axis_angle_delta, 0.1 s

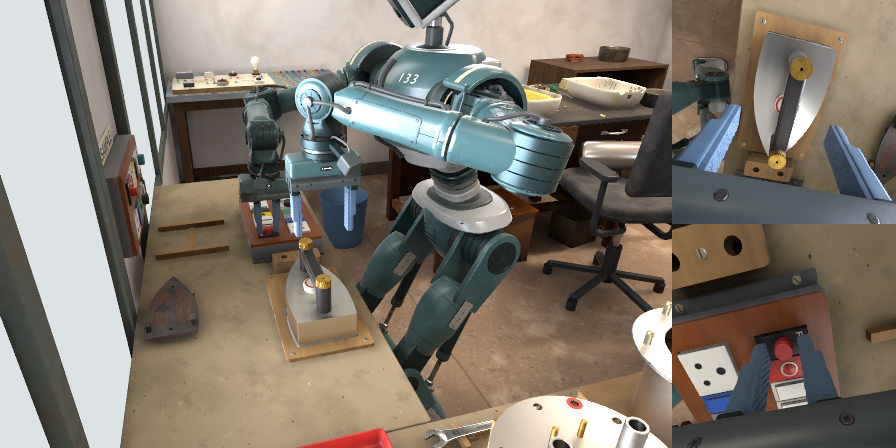R 426 5 61, 2 0 -100, 99 -10 2, 26. L 399 297 195, 0 0 -100, 99 -11 0, 75. Base. Camera 649 979 560, -33 -83 -45, -93 37 0

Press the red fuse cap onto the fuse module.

right position: 0.1 -0.1 0.3
left position: 0.0 0.0 0.0
base: 0.0 0.0 0.0
